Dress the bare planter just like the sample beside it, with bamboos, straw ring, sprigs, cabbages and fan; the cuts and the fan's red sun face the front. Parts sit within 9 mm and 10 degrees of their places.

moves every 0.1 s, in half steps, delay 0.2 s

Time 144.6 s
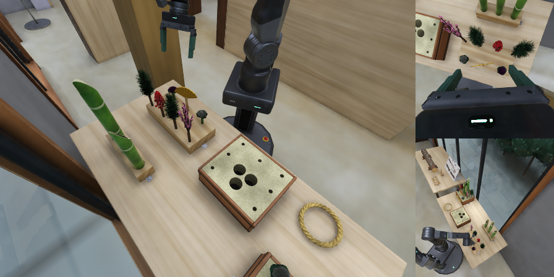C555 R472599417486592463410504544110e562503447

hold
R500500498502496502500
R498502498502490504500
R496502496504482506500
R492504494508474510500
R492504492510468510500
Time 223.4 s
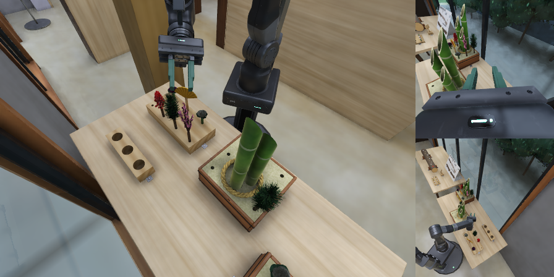C555 R482579343505542409402487488034e547504438

R440552579516492491500
R442552581514492491500
R444554581514494491500
R446552583512492493500
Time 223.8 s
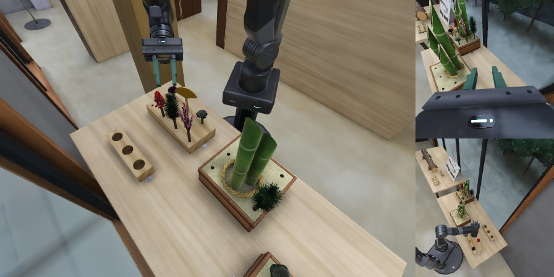C555 R469590361514551415402495482037e535506435

R450554582510492494500
R452556582510492494500
R454558580510490494500
R456562582508488496500
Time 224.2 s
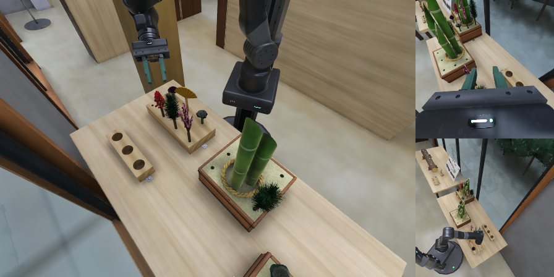C555 R457601379521556420403502476037e519511436

R458564582506488498500
R462568580504488498500
R466572576504486498500
R469578570502484500500
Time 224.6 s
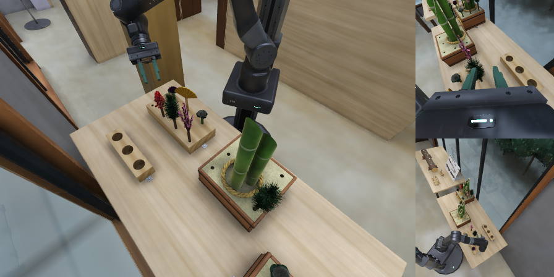C555 R448615397530559425406506468037e502519439

R473582563500482502500
R478592553498482504500
R484600541498480506500
R497598514496482508500
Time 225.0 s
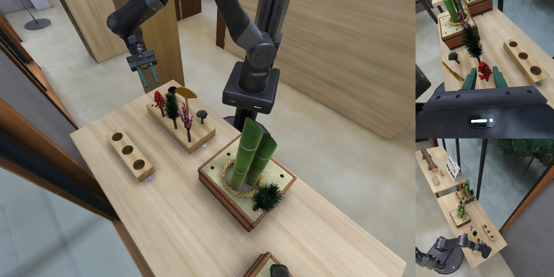C555 R442633410539559429410505456037e485532443

R508590492496484508500
R515566477
R517542475500496502500
R513518483
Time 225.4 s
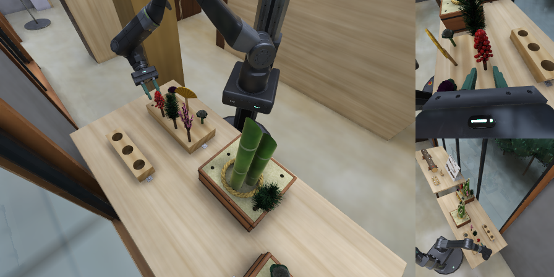C555 R442652410544559432416500446037e474544442

hold
hold
hold
hold
hold
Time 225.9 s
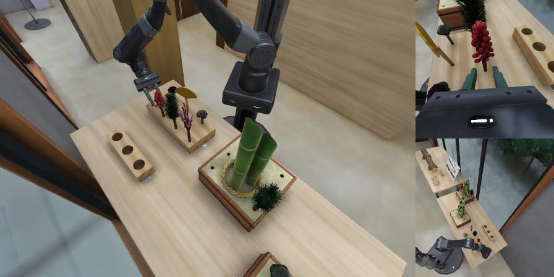C555 R443654408544559432416500446037e474545440

R504500498
hold
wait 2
R510506490
R517516479
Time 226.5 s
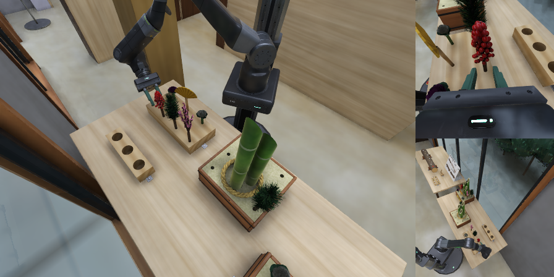C555 R444655408544559432416500446037e474545440

R523526469
R522530467
R521526471
R517518477
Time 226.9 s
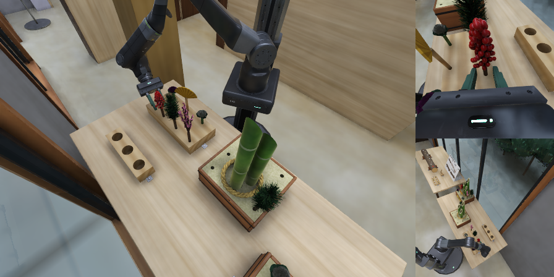C555 R447660402544559432416500446037e473546436

R510508490
hold
hold
R502498500500500500463
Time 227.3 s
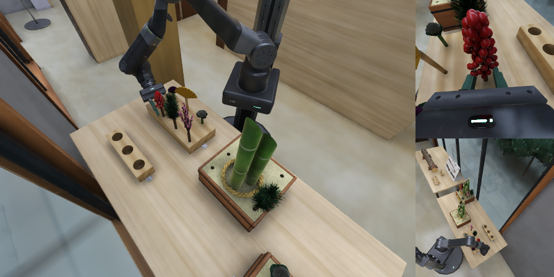C555 R449662399544559432416500446037e473547435

hold
hold
hold
hold
hold
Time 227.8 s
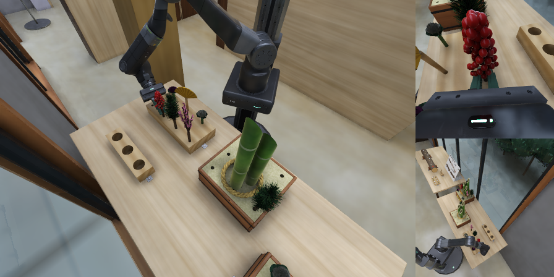C555 R449662399544559432416500446011e473547435

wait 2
R502480500
R502456500
R502432500
R502416498
R500402490498502500500
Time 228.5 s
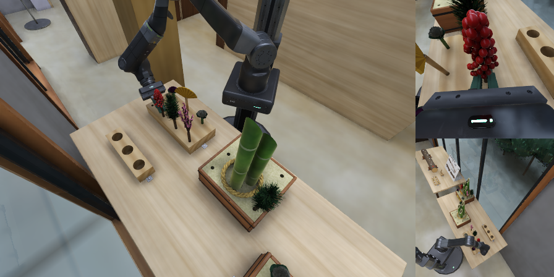C555 R449656399544559432416500446010e477542435

R499394480498506500500
R500394466498510498500
R502398454498512498500
R505402442500512498500
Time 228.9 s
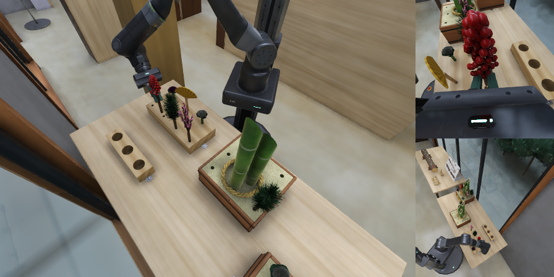C555 R449635396542559431414500448010e489529435

R509406436500514498500
R515414429500516498500
R520418425500516498500
R526424421500514498500
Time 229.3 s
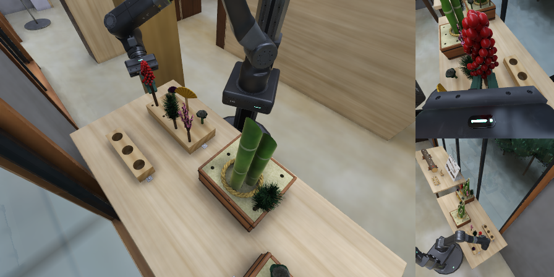C555 R450613382535558427409502458010e503519432

R530428418500514498500
R534434416500514498500
R540438414498514500500
R546442414496514500500
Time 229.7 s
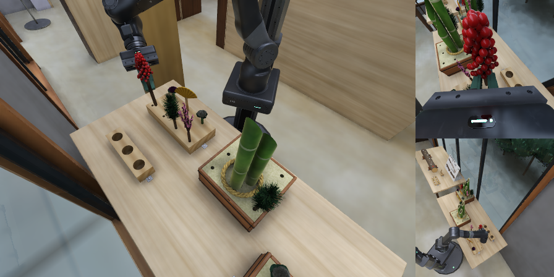C555 R455600366529558424406503467010e517513429

R550444416496514500500
R554448417494514500500
R558450417492514502500
R562452419490512502500
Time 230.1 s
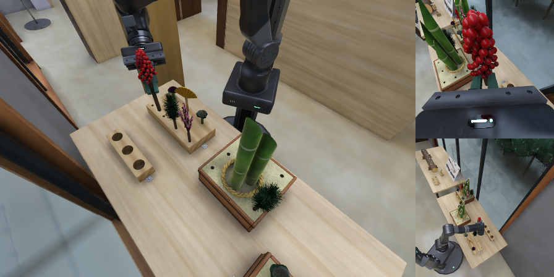C555 R465588348521557420403503477010e530508428

R568454421490510502500
R570454423488510503500
R575454426486508503500
R577456430484508503500
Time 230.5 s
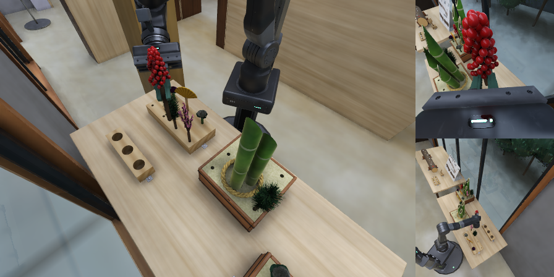C555 R478578330513552415401500485010e541506429

R581456432482508503500
R585458438480508503500
R587460442480508503500
R592462448480508503500
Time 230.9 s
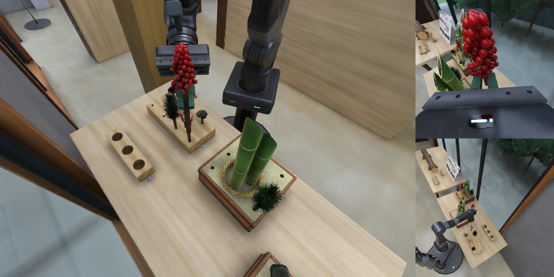C555 R495569315507542409400497491010e549504432

R596466451480508503500
R600472457480510501500
R600482463482512499500
R601500469488514499500
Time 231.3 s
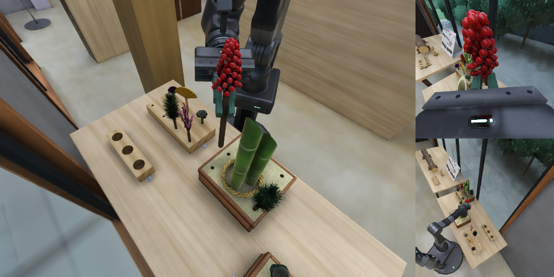C555 R514561303500528404400494499010e555504436

R597516477494516496500
R571526487500514496500
R542528496504508496500
R524526501506506496500
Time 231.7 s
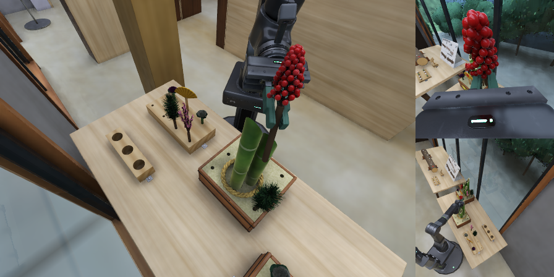C555 R535563297489521403401496511010e557504435

R524526501506506496500
R526528501508506498500
R528534499510508498500
R536560500516510493500
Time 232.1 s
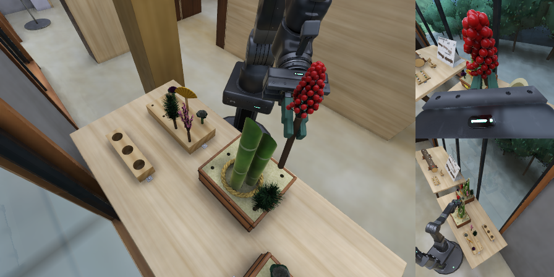C555 R541568297485525404401499516010e558504433

R544590504522512491500
R542608506524512491500
R534614508526514491500
R525614511524514491500
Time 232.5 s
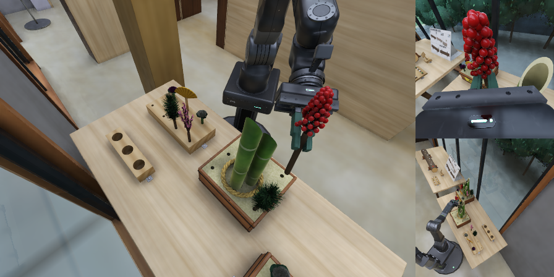C555 R550586297478539411403501525010e559505424

R519614513522512493500
R511614514518510495500
R505612514514510497500
R501606512510508498500
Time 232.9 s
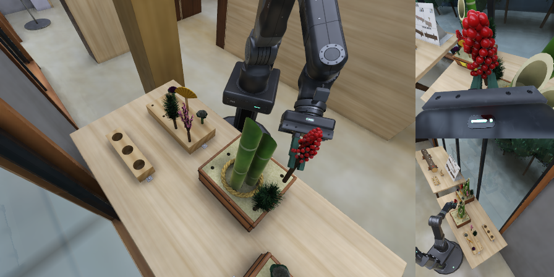C555 R555608299473553420406501533010e562509409

R498592508508506500500
R498566506
R498542504
R500518504
